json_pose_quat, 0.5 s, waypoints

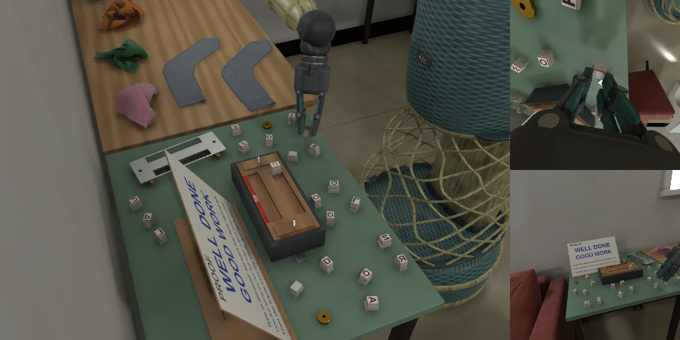R 542 42 66, 20 36 -91, -84 54 2, 19. Camera 973 863 822, -24 -67 -70, -94 35 -2
{"arm": {"position": [0.542, 0.042, 0.066], "rotation": [0.180, -0.466, 0.859, 0.112], "gripper": 0.019}}

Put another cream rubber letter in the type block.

{"arm": {"position": [0.590, 0.099, 0.108], "rotation": [0.093, -0.165, 0.980, 0.065], "gripper": 0.000}}
